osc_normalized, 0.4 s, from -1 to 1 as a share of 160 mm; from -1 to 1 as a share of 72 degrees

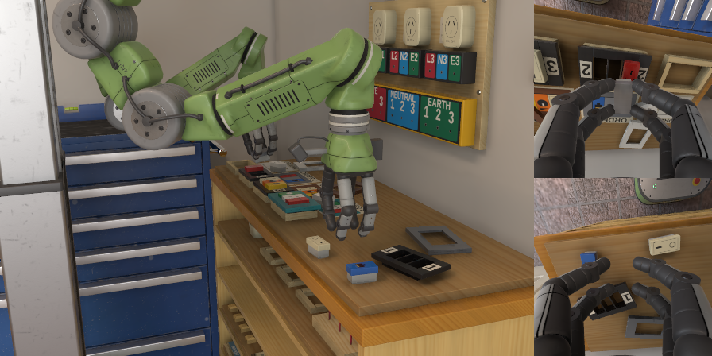R 355 -354 84, 0 1 -100, 8 100 1, 25, tips 18 -22 145, 18 19 145, -18 19 145, -18 -19 145. L 387 217 92, 12 13 -98, -12 99 12, 17, tips 18 17 146, 18 -16 147, -18 -17 146, -18 16 146. Base. Camera -23 -1155 391, 29 92 -25, 95 -30 -2

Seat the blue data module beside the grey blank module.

[-0.016, -0.290, -0.009, 0.003, 0.000, -0.004, 0.50, 0.000, 0.000, 0.000, 0.000, 0.011, 0.003, 0.000, 0.015, 0.003, 0.000, -0.017, 0.003, -0.076, -0.058, -0.032, 0.018, 0.009, -0.071, 0.95, 0.000, 0.000, 0.000, 0.000, 0.000, 0.000, 0.000, 0.000, 0.000, 0.000, 0.000, 0.000, 0.000, 0.000, 0.000]
